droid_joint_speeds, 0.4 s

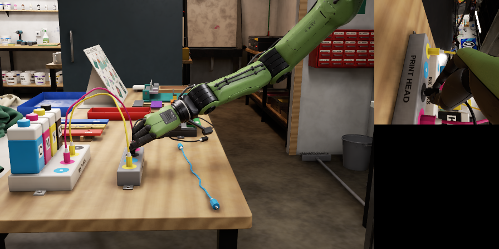R joints -4 45 79 -19 -5, 514 -558 65, 36 -69 -63, 93 34 16, 1, tips 13 36 123, 16 60 125, 7 45 63, -10 43 56. Torso joints 814. Base. Camera 1191 254 388, -71 -66 -24, -68 73 1

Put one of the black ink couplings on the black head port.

[-0.01, 0.00, -0.02, 0.06, 0.01, 1.00, 0.000, 0.000, 0.000, 0.000, 0.000, 0.000, 0.000, 0.000, 0.000, 0.000, 0.000, 0.000, 0.000, 0.000, 0.000, 0.000]
